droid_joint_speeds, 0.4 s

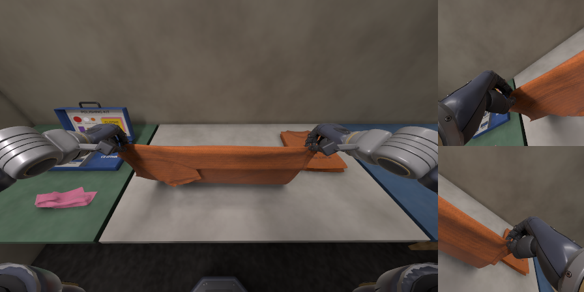R joints 92 102 -76 123 69 -49 47, 470 -307 1121, 35 0 -94, 94 0 35, 0, tips 16 48 121, 22 59 126, 3 55 124, -13 50 122, -28 52 109. L joints 93 102 -77 123 70 -48 46, 469 313 1122, 35 0 -94, -94 -1 -35, 1, tips 14 -44 122, 17 -60 125, 3 -59 126, -13 -54 122, -27 -54 109. Torso joints 582. Base. Head 0 42. Camera 115 0 1450, 74 0 -67, 0 -100 0

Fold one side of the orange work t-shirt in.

[0.16, -0.02, 0.08, 0.13, 0.07, -0.02, -0.04, 1.00, 0.000, 0.000, 0.000, 0.000, 0.000, 0.000, 0.000, 0.000, 0.000, 0.000, 0.000, 0.000, 0.000, 0.000, 0.000, 0.16, -0.02, 0.08, 0.13, 0.07, -0.02, -0.05, 1.00, 0.000, 0.000, 0.000, 0.000, 0.000, 0.000, 0.000, 0.000, 0.000, 0.000, 0.000, 0.000, 0.000, 0.000, 0.000, 0.000, 0.000, 0.000, 0.000, 0.00, 0.00]
